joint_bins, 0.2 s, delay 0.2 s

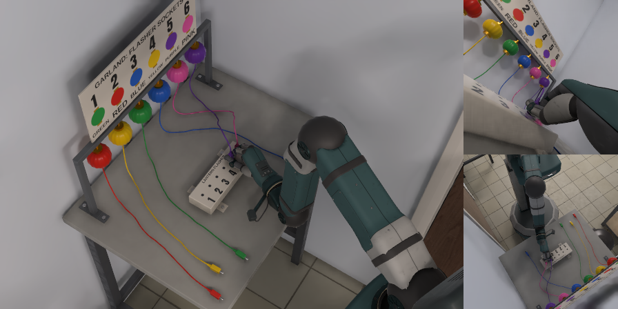R joints 14 66 113 -89 7, 649 -128 39, 79 -13 -59, 56 -24 80, 0, tips 44 54 114, 21 49 122, 6 34 76. Torso joints 635. Camera -24 614 1501, 39 -42 -82, -72 -69 1

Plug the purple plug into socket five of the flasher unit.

129 127 129 128 128 0 127 128 128 128 128 128 128 128 128 128
